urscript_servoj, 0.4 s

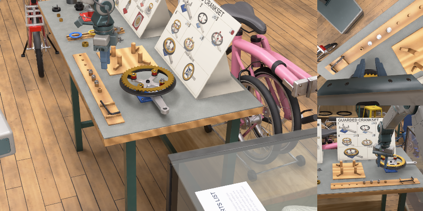R joints -18 27 -17 105 10 48 34, 551 45 106, 1 0 -100, 61 79 1, 28. Torso joints 519. Base. Camera -69 -1473 985, 40 74 -54, 88 -47 1
servoj([-0.3221, 0.4775, -0.2946, 1.8339, 0.1787, 0.8434, 0.5996])
rq_move(191)
set_torso([0.519])
set_base([0.000, 0.000, 0.0000])

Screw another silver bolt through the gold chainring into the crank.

servoj([-0.2805, 0.4816, -0.1609, 1.9321, 0.1173, 0.7338, 0.2181])
set_base([0.000, 0.000, -0.0001])
